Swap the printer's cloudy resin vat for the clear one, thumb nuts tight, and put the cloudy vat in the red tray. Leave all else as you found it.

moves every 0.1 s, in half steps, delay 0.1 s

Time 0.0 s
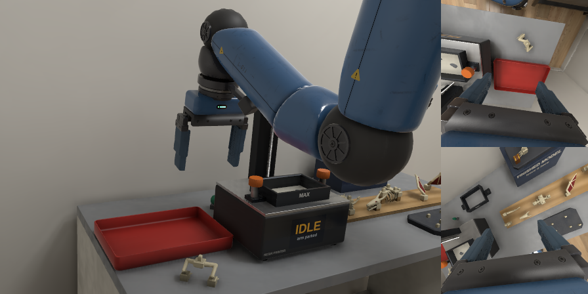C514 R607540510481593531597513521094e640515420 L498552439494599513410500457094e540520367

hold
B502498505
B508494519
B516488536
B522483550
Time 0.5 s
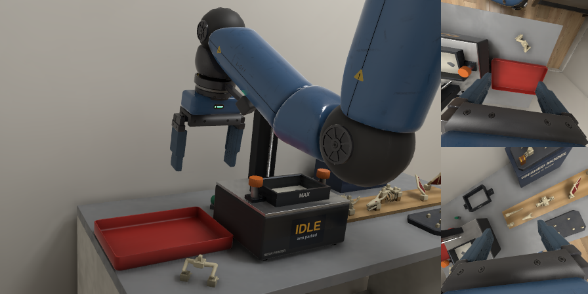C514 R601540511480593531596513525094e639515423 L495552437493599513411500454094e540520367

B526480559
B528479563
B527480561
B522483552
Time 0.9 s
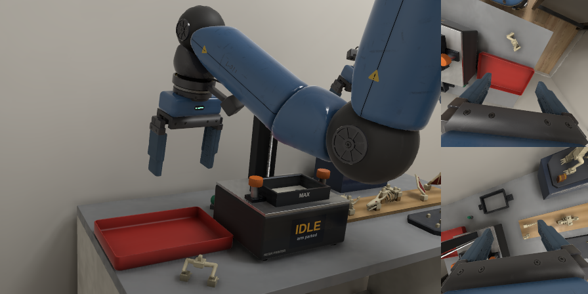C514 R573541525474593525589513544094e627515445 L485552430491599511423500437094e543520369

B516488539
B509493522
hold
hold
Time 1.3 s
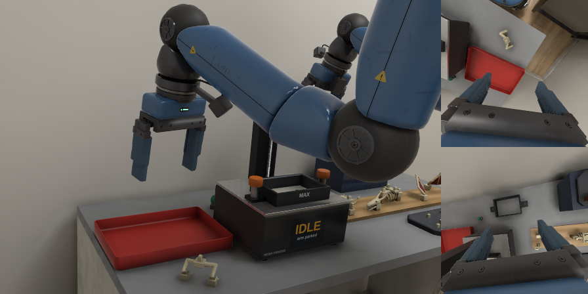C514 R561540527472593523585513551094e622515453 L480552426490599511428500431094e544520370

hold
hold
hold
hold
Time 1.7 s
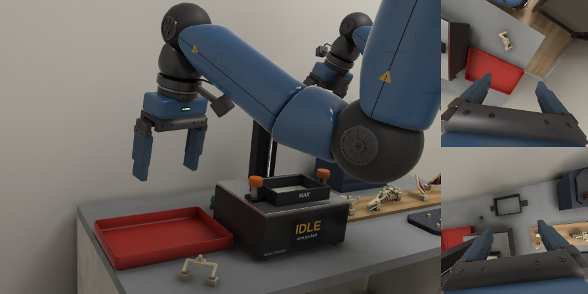C514 R562540526472593524585513550094e622515452 L481552425490599511428500431094e544520370

R498504496497510503460 L502502504499508502460
R499504489494524508460 L508500506500518503460
R501508480488542511460 L514500509501532506460
R499510473483558517500 L518502513499546510500
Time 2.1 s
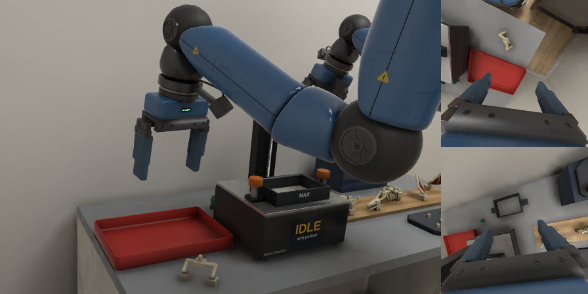C514 R562541524472593524592520533084e623516450 L482552427489599512419498442090e545520369

R498516465479572522460 L522504518498558512460
R498518462474584525470 L525506523497566513464
R499518460473590527500 L526506525497568516500
R502518460473592527500 L528504523497570516500
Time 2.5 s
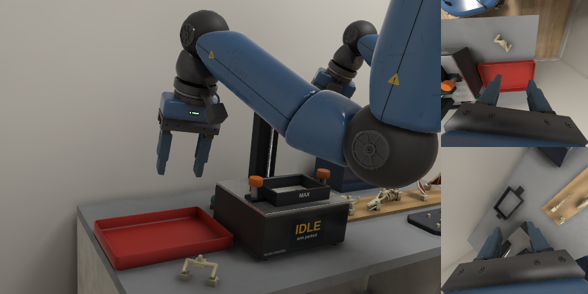C514 R561545517470592525591536479049e626518445 L487553431486598515403490480049e548521368

R502516460471592528500 L529502522497570516500
R503514459470590530500 L530502520496570517500
R503514459469590528500 L529502519497570519500
R505514460469590528500 L527502520497570519500
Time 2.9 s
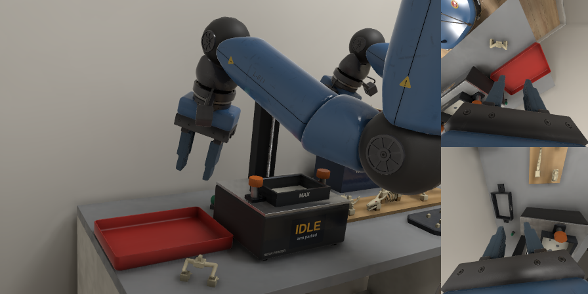C514 R562548508468591526546539420040e631520437 L493554436483596521408477533040e551521365

R506512461469588528500 L529502519495570519500
R506512461469590531500 L530502517495568522500
R506510461467590530500 L530502517495568522500
R509508461467588530500 L531500516495568522500
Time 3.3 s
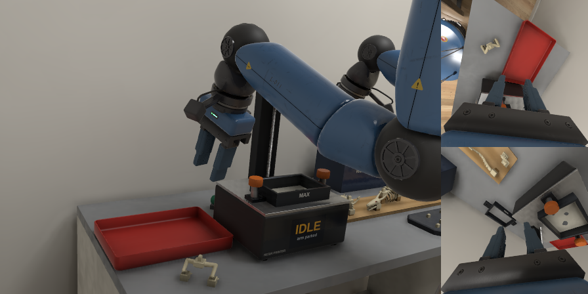C514 R563551499466590527475519405040e636521430 L500555440481594527442467575040e555521361

R511506462467588530500 L531498516496568523500
R509508461466588531500 L531498516496568523500
R511506462464588530500 L531498516495568525500
R512504463464588530500 L533498514494566526500
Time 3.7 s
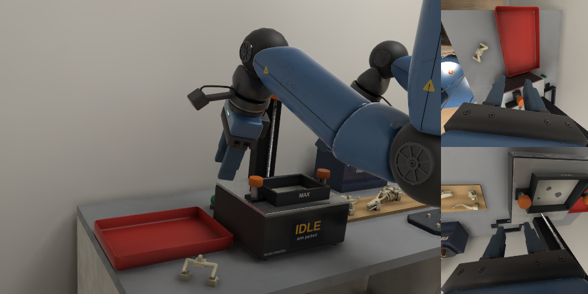C514 R565553491464589528420486441040e643521423 L506554443480592534493464593040e557521358

R512504463463588532500 L533498514494566526500
R512502463463586532500 L532498511495566527500
R514500465463586532500 L532498508495566527500
R515500466463584532500 L531496510495564527500
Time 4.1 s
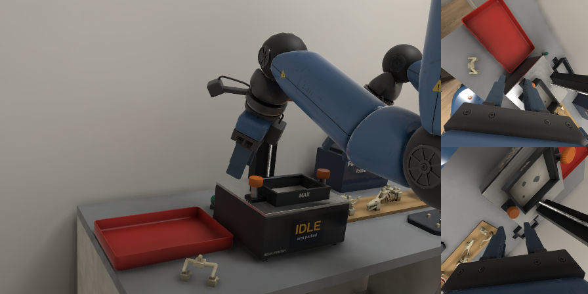C514 R568553483462588528410458509040e650521418 L514554446480589540547473584040e559521353

R513500469467574527500 L529496509497556526500
R510500475472562524500 L525496508498546522500
R508500484480544517500 L516498506497534516500
R505498491487528510500 L510498503499522510500
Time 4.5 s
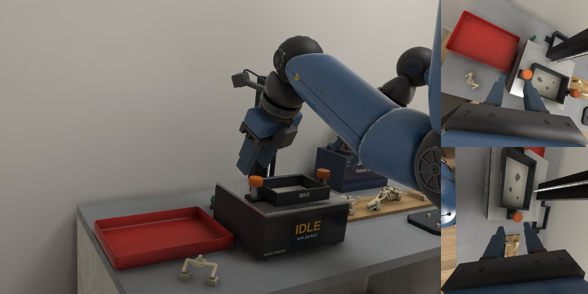C514 R571553476459587529438451561040e657519413 L520553448481587545579487559040e560521350

R501500496493514505500 L504498501499510504500
hold
R500500500 L500500500
hold
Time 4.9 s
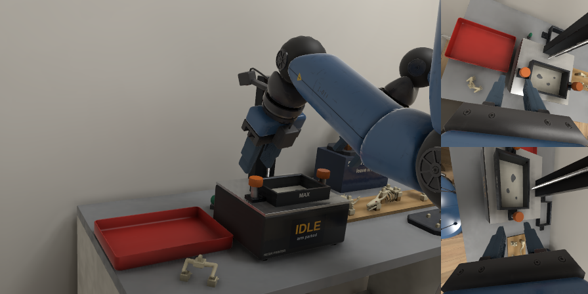C514 R571553476459587529445451568040e658519412 L520553448481587546584490554040e560521349

hold
hold
R501498498
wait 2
L501498498
hold
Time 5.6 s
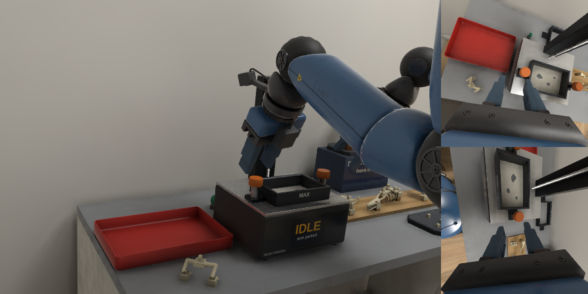C514 R571553475459587529445451568040e659519412 L520553448481587546584490554040e560521349

hold
R496502502497500495500 L499504504496502499500
R492506504493498489500 L501506508488502495500
R485510508487498481500 L503510518480502493500
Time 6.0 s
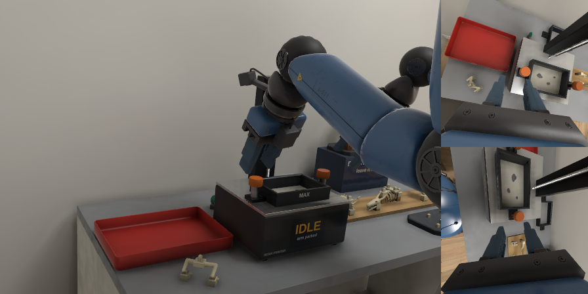C514 R571553476460587528445453569040e657519413 L521553448482587545584490553040e560521350

R481512513483496473500 L505514528471504491500
R477514515480494468500 L504514532463506488500
R474516515478494466500 L504514532462506486500
R477516515479494469500 L507514529465506486500
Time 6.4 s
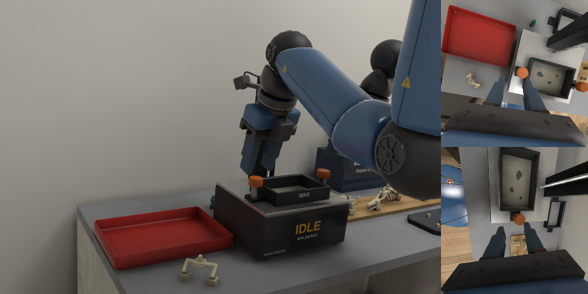C514 R567557478480597514434476571040e639521427 L522557454491597523585496552040e552521371

R481514510480496471500 L506514524469506487500
R488518505485498477500 L504518517476504491500
R492524504492498488500 L504524511487504494500
R497528500497498495500 L503528505494502498500
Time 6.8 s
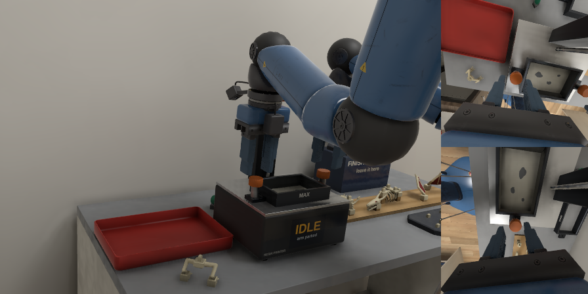C514 R563560481498600502430498571040e628520435 L523560459499600503587500550040e548518383

R500526500 L503528500
R500520500 L501520498
R501514498499500502460 L500512500500500500460
L500506500
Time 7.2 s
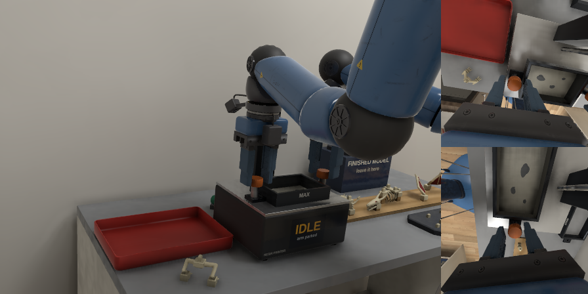C514 R563566481501600500429500571040e627520435 L523566460500600500587500549040e548518384

hold
hold
R500500500
hold
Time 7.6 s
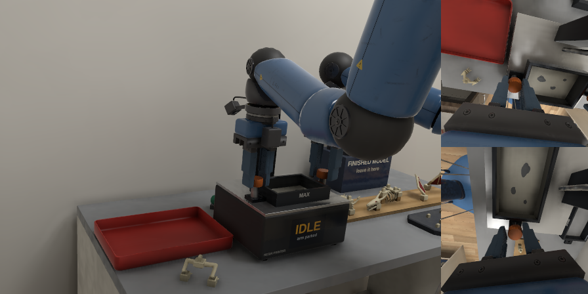C514 R562567481500600499429500571028e627520435 L523567460500600500587500549027e548518384

R501500498501492498500 L500500500500492500500
R501500498501454498500 L500500500500454500500
R501500498500414500500 L500500500501414498500
R501500498500396500500 L500500500501396498500
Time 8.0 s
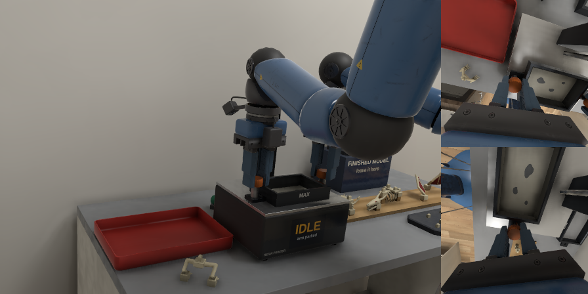C514 R562567481500600500420500559026e627520435 L523567460500600500579500561026e548518384

R501500498500392500500 L500500500500392500500
R501500498500392500500 L500500500500392500500
R501500498500394500500 L500500500500394500500
R500500500500392500500 L500500500502392501500
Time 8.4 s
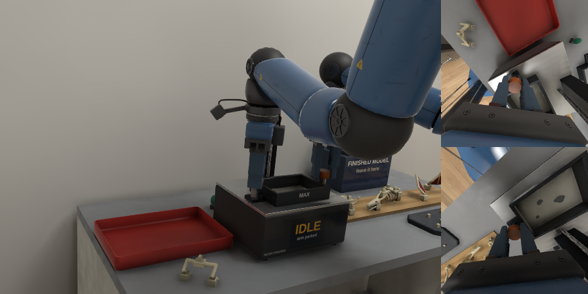C514 R563567481500600500404500473026e627520435 L523567460500600500501500600026e548518384

R498500499500392500500 L500500500502392501500
R498500499500392500500 L500500500500392500500
R498500499500392500500 L500500500500392500500
R498500499500392500500 L500500500502394501500
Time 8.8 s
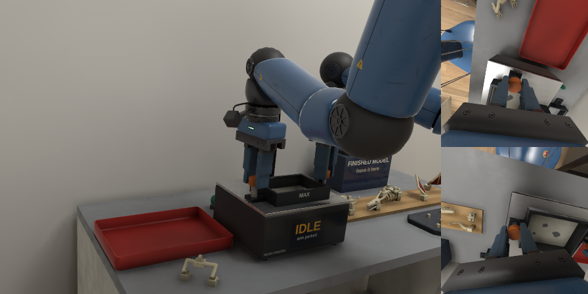C514 R563567481500600500446500416026e627520435 L523567460500600500434500575026e548518384

R498500499500392500500 L500500500502392501500
R498500496500392500500 L501500498500392500500
R498500496500392500500 L501500498500392500500
R498500496500392500500 L501500498500392500500
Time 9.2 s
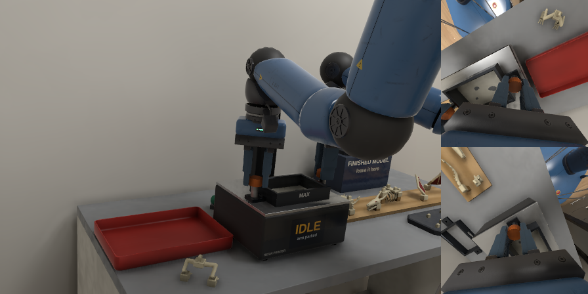C514 R563567481500600500524500403026e627520435 L523567460500600500400500503026e548518384

R498500496500392500500 L500500500500392500500
R498500496500392500500 L500500500500392500500
R498500496500392500500 L500500500500392500500
R499500494500392500500 L501500498500392500500
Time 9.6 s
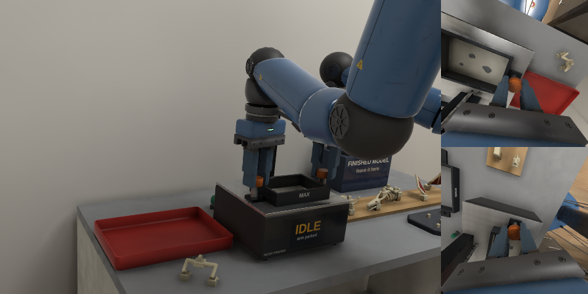C514 R563566481500600500592500461026e627520435 L523567460500600500437500422026e548518384

R499500494500392500500 L501500498500392500500
R499500494500392500500 L501500498500392500500
R499500494500400500514 L501500498500400500514
R501500496500438500500 L500500500500438500500
